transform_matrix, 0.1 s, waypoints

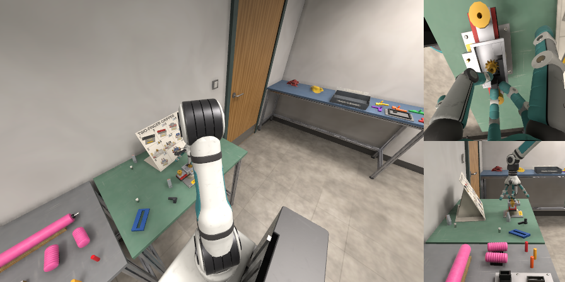R 454 -308 115, 2 1 -100, 34 -94 0, 19, tips 0 -18 146, 101 -33 139, 10 14 146, -11 14 146, -104 -33 137. Base. Camera -7 116 771, 47 -62 -63, -80 -60 0
matrix: 0.941 0.337 0.023 0.454 0.337 -0.942 0.009 -0.308 0.025 -0.001 -1.000 0.115; gripper: 0.019; thumb: 0.000 -0.018 0.146; index: 0.101 -0.033 0.139; middle: 0.010 0.014 0.146; ring: -0.011 0.014 0.146; little: -0.104 -0.033 0.137
base: 0.000 0.000 0.000

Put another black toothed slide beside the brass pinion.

matrix: 0.941 0.337 0.024 0.455 0.337 -0.942 0.008 -0.305 0.026 0.000 -1.000 0.127; gripper: 0.025; thumb: 0.000 -0.021 0.146; index: 0.107 -0.035 0.134; middle: 0.012 0.017 0.146; ring: -0.013 0.017 0.146; little: -0.108 -0.035 0.133
